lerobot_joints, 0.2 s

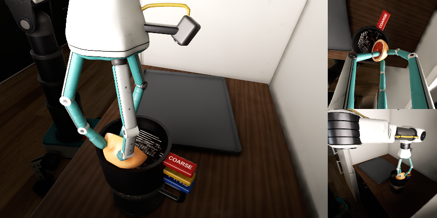R joints -40 106 27 76 -79 80 -68, 467 -595 206, -4 -6 -100, -46 -88 7, 25, tips 0 -15 199, 19 11 200, -17 10 200. Torso joints 425. Base. Camera 541 -793 440, -2 77 -63, 100 7 5
{"j1.pos": -40.2, "j2.pos": 106.2, "j3.pos": 26.9, "j4.pos": 76.5, "j5.pos": -78.6, "j6.pos": 80.1, "j7.pos": -67.6, "grip.pos": 14, "thumb_x.pos": 0.0, "thumb_y.pos": -15.2, "thumb_z.pos": 199.3, "index_x.pos": 19.4, "index_y.pos": 10.7, "index_z.pos": 200.0, "middle_x.pos": -16.5, "middle_y.pos": 10.5, "middle_z.pos": 200.2, "t1.pos": 425.3, "forward.pos": 0.0, "left.pos": 0.0, "turn_left.pos": 0.0}

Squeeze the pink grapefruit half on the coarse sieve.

{"j1.pos": -40.0, "j2.pos": 106.3, "j3.pos": 26.8, "j4.pos": 76.9, "j5.pos": -79.0, "j6.pos": 80.2, "j7.pos": -67.1, "grip.pos": 6, "thumb_x.pos": 0.0, "thumb_y.pos": -1.6, "thumb_z.pos": 195.1, "index_x.pos": 0.5, "index_y.pos": -0.3, "index_z.pos": 193.3, "middle_x.pos": 2.6, "middle_y.pos": -0.8, "middle_z.pos": 192.7, "t1.pos": 425.3, "forward.pos": 0.1, "left.pos": 0.1, "turn_left.pos": 0.0}
